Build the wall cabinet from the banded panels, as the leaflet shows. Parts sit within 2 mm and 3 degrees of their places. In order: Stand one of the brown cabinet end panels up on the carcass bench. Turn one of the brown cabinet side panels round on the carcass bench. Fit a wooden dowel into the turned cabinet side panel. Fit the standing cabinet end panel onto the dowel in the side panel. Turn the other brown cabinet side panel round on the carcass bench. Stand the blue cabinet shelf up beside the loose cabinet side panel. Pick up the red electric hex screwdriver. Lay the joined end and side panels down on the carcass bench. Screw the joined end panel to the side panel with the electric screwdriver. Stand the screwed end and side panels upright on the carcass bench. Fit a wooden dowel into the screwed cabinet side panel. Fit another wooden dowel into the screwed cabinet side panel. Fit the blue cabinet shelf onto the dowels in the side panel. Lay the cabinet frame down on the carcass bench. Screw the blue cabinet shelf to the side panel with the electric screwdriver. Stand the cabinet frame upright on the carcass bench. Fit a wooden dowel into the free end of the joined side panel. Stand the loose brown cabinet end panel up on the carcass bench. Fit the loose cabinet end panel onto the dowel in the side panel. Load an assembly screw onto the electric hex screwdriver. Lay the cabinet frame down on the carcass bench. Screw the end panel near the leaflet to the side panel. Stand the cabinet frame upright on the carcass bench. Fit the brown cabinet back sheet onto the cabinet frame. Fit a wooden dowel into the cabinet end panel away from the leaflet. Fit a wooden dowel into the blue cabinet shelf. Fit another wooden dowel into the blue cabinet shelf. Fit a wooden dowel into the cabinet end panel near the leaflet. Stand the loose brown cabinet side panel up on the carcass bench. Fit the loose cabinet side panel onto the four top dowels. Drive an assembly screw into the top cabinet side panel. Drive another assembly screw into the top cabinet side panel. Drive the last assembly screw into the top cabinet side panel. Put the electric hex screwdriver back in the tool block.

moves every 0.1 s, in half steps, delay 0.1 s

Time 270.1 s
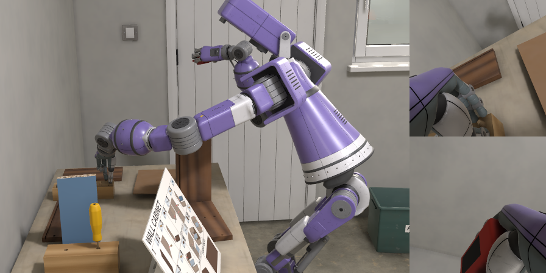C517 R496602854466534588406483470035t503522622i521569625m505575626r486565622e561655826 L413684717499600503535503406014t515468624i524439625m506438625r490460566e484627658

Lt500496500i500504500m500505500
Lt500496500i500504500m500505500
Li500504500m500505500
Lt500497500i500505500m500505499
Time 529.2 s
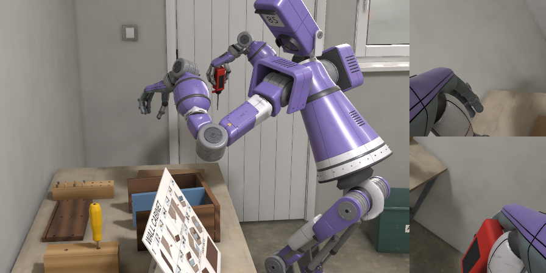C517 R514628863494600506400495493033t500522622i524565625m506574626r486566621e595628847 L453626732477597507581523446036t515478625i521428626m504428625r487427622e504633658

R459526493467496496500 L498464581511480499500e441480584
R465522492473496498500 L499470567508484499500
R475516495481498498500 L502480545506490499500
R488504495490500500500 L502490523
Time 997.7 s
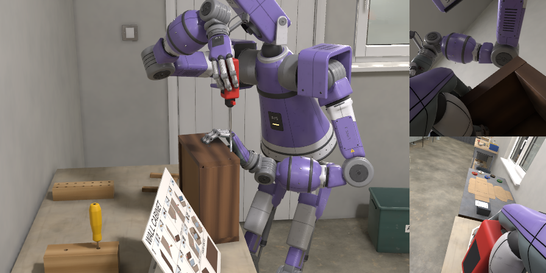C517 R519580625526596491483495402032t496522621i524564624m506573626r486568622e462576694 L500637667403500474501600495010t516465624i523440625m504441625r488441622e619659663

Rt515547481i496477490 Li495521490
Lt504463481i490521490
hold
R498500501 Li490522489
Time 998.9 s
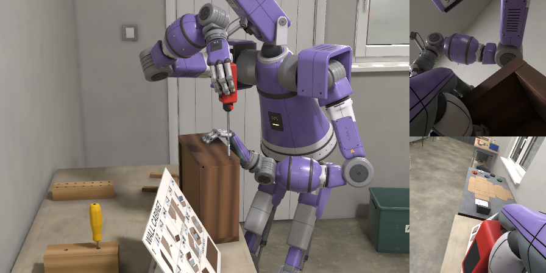C517 R517583626526596491483495402033t496521621i520565624m505573626r485568622e460578696 L500637667403500474501600495010t516466624i525441625m504441625r488442622e619659663

R501498498
R503500497501500502500 Li497523489
R504504493
R504508495
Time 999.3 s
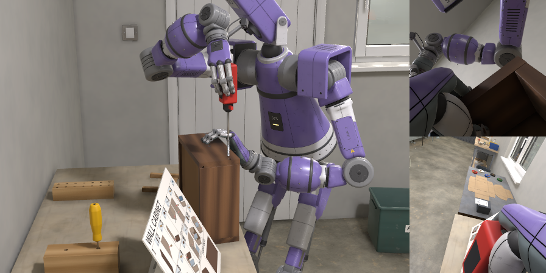C517 R518583625525597492483496401033t495521621i519565624m505573626r485567622e460578695 L500637667403500474501600495010t516465624i521441625m505441625r488442622e619659663

R501510498 Li499522490
R500510500
R500510500
R499510502 L499502504500502500500t504463481i493524488
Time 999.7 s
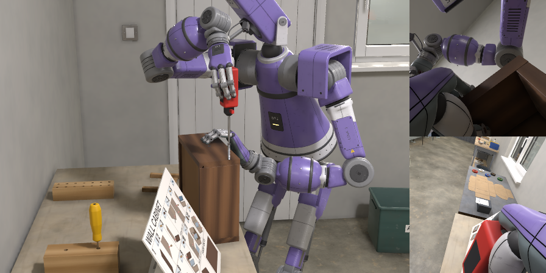C517 R518586624525597492483496401033t495521621i519565624m505573626r485567622e461579695 L500636667403500474501600495010t518466624i527442625m505442625r488442622e619659663

R499512502 L499502504
R499512502
R499510502
R500504500 Li497523489
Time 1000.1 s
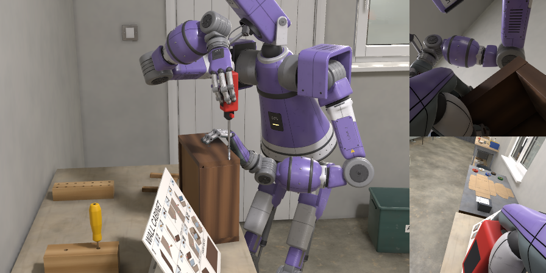C517 R518589625525597492483496401033t495521621i519565624m505573626r485567622e460581695 L500637667403500475501600495010t517466624i523441625m505442625r488442622e619659663

Rt514548481i501473488r504492498
Li498522490
Ri499475489 Li502519492
Ri495479491 Li499521491
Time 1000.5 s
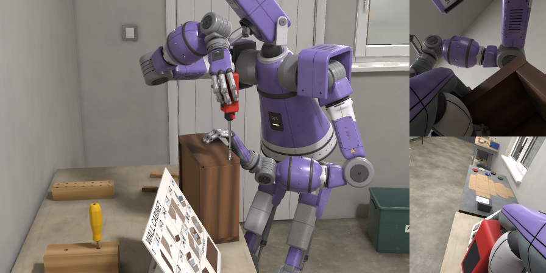C517 R518589624524597492483496402032t496522621i526563624m506573626r487568622e460582695 L500636667403500475501600495010t517466624i524441625m505442625r488442622e619659662

R499504502 Li495524488
R499510502 Li500521491
R500514500i496478490 Li502519492
R500520500
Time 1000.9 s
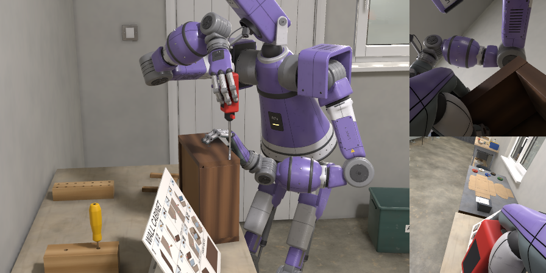C517 R518590625524597491483495402032t496521621i524564624m506573626r486568622e460582695 L500637667403500475501600495009t516466624i518441625m505442625r488442622e619659662

R500522500502500501500
R500524500t524549479m499481493r502491497
R501524498
R499524498
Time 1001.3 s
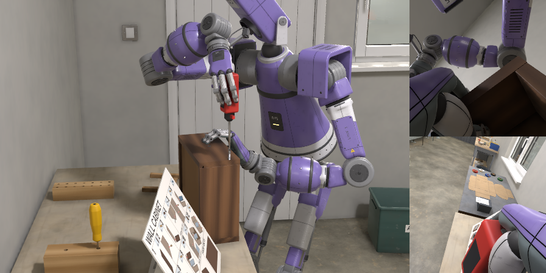C517 R518590625524597491484495401032t497521621i525563624m506573626r487567622e460582695 L500637667403500475501600495009t516466624i517441625m504441625r488442622e619659662

R501522498
R501522498
R502522499 Lt504463481
R502522499
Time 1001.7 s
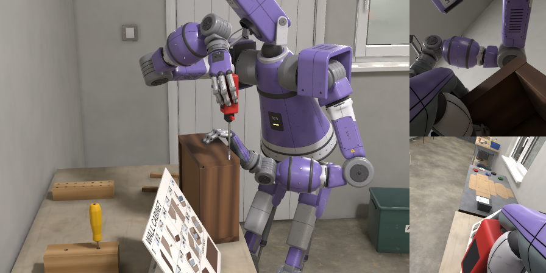C517 R518591625523597492484495401033t498521621i525564624m506573626r487567622e460582695 L500637667403500475501600495009t516466624i517441625m504441625r488442622e619659662

R501522498
R501522498
R501524498
hold
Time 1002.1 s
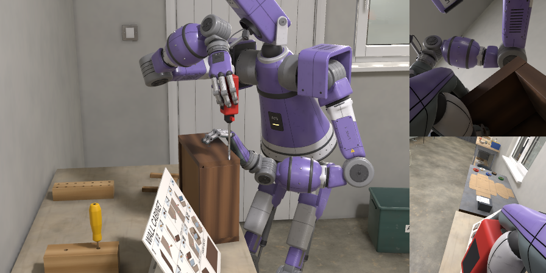C517 R518591625523597492484495401033t498521621i525564624m506573626r487567622e460583695 L500637667403500475501600495009t516466624i517441625m504441625r488442622e619659662

R501522498
R501522498
R501522498
R501524498
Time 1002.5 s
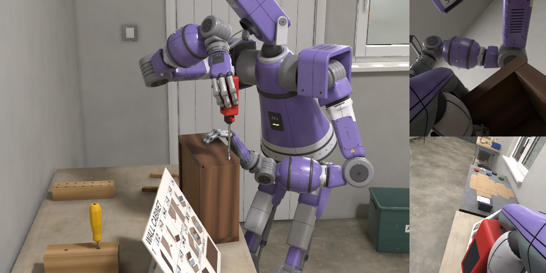C517 R518592625523597492485495401033t498521621i525564624m506573626r487567622e460583696 L500637667403500475501600495009t516466624i517441625m504441625r488442622e619659662

Lt503464481i503520491r500505498
R501522498
R501522498
R501524498
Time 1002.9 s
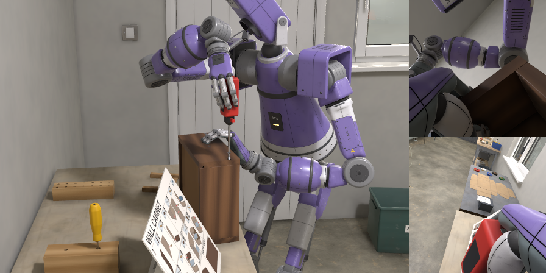C517 R518593625523597492485495401032t498521621i525563624m506573626r487567622e459584696 L500637667403500475501600495010t516466624i523441625m505442625r488442622e619659662

hold
R499524498
hold
R499524498
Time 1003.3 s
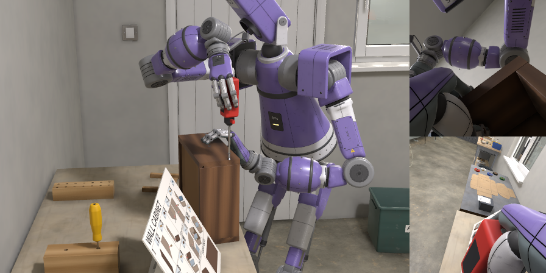C517 R518593625523597492485495401032t497521621i525563624m506573626r487567622e459584696 L500636667403500475501600495010t516466624i524441625m505442625r487442622e619659662

hold
R501524498 Li496521490
R501524498
R499524498
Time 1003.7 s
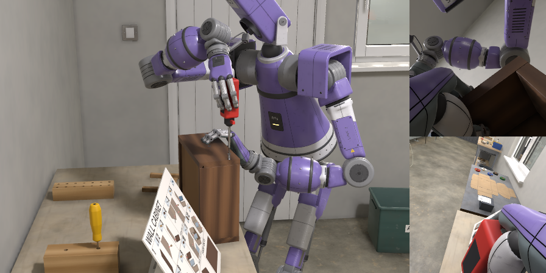C517 R518594625523597492486495401032t497521621i525563624m506573626r487567622e459584696 L500636667403500475501600495010t516466624i524441625m505442625r487442622e619659663

hold
hold
hold
hold
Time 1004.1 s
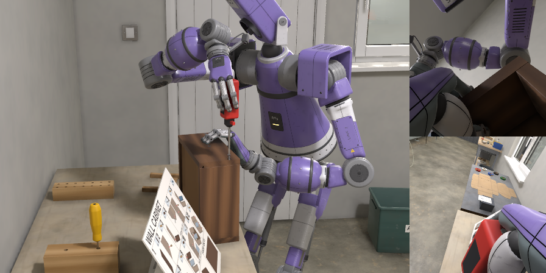C517 R518594625523597492486496401032t497521621i525563624m506573626r487567622e459585696 L500636667403500475501600495010t516466624i524441625m505442625r487442622e619659663

hold
hold
hold
R498520499
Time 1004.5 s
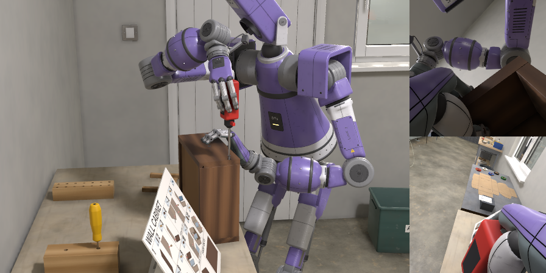C517 R518595625524597493486496401032t497521621i525563624m506573626r487568622e459585696 L500636667403500475501600495010t516466624i524441625m505442625r487442622e619659663

R498522499 Lt503463481i496522489m500513493
R499524498
Li498521490
R499524498 Li503519492
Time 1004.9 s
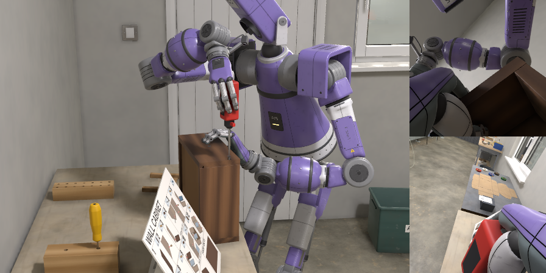C517 R518595625524597492486495401032t497521621i525563624m506573626r487567622e459586696 L500637667403500475501600495009t514466624i516442624m504442625r487442622e619659663

R499524498
R499524498
R499524498
R499524498 Li500520491
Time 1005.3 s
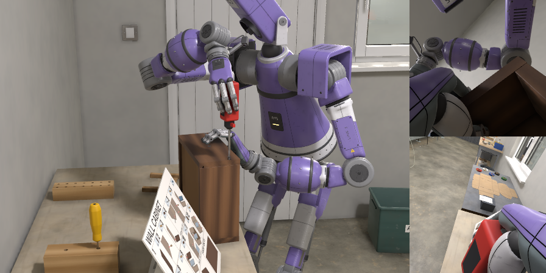C517 R518596625524597492487495401032t496521621i525563624m506573626r487567622e459586696 L500637667403500475501600495010t515466624i520441625m504442625r487442622e619659662

R499524498
R499524498
R499524498
R499524498
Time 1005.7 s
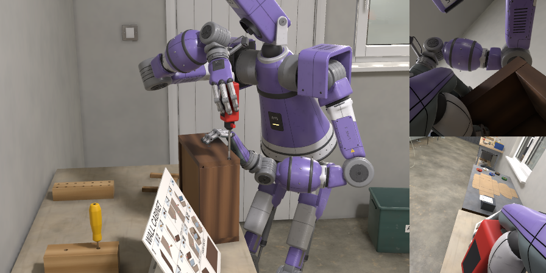C517 R519596625524597492487495401032t496521621i525563624m506573626r487568622e459586696 L500637667403500475501600495010t516466624i522441625m504442625r487442622e619659662

R499524498 Li498521490
R499524498
R499524498
R497524497 Li500520491
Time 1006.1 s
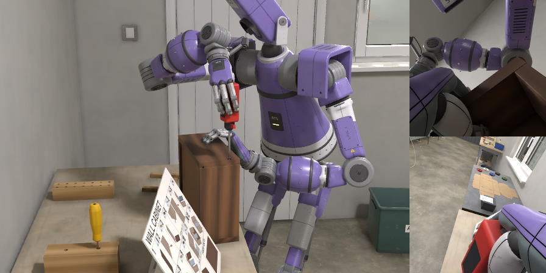C517 R519597625523597492487495401032t496521621i525563624m506573626r487568622e459587696 L500637667403500475501600495010t515466624i519441625m504442625r487442622e619659663

R497524497
R499524498
R499526498 Li504519492
hold
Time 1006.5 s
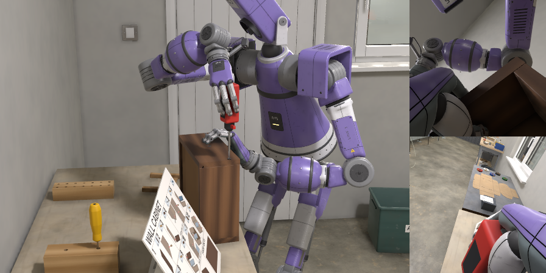C517 R519597625524597492487495401032t496521621i525563624m507573626r487568622e459587696 L500637667403500475501600495009t514466624i516441624m504442625r487442622e619659662

hold
hold
hold
hold
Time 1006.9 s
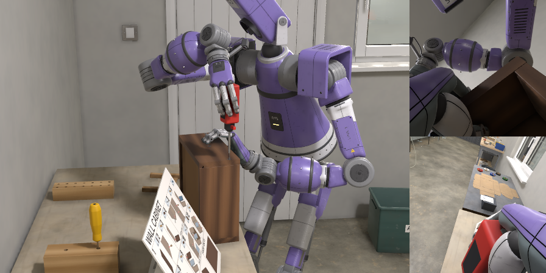C517 R519598625523597492488495401032t496521621i525563624m507573626r487568622e459587696 L500637667403500475501600495010t515466624i520441625m504442625r487442622e619659662

hold
hold
R494516498498502499500
R494510498496492499500
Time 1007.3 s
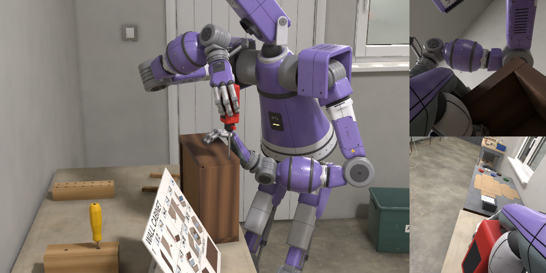C517 R519598625523597493490495401031t495522621i525563623m507573626r487568622e459587696 L500637667403500475501600495010t515466624i520441625m504442625r487442622e619659662

R497502497494486498500
R499492498494484500500
R501480498494490500500
R501470498t518550478i495477490m499482493r501493498
